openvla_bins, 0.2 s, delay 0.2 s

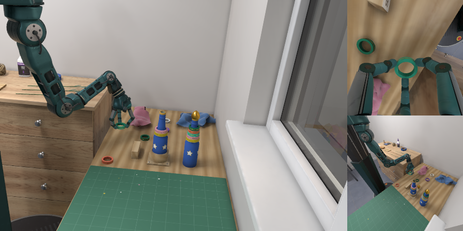R -265 45 1569, -8 91 40, -98 -15 14, 47, tips 0 -30 152, 30 17 152, -27 16 152. Base. Camera 759, 9 -91 -40

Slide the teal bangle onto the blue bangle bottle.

149 110 102 126 130 129 57 128 128 128 128 128 128 128 128 128 128 128 128
